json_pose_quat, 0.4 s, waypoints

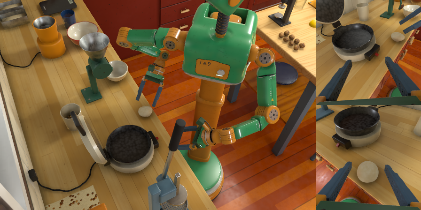R 169 -276 77, 77 -12 -63, -22 -97 -10, 79. L 355 -76 122, -5 -84 -54, -100 6 0, 80. Camera 1051 66 1202, -60 -19 -77, -31 95 0
{"right": {"position": [0.169, -0.276, 0.077], "rotation": [0.005, 0.894, -0.122, 0.430], "gripper": 0.079}, "left": {"position": [0.355, -0.076, 0.122], "rotation": [0.348, 0.601, -0.639, 0.331], "gripper": 0.080}}

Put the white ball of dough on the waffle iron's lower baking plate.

{"right": {"position": [0.143, -0.260, 0.064], "rotation": [0.060, 0.899, -0.155, 0.406]}, "left": {"position": [0.355, -0.077, 0.121]}}
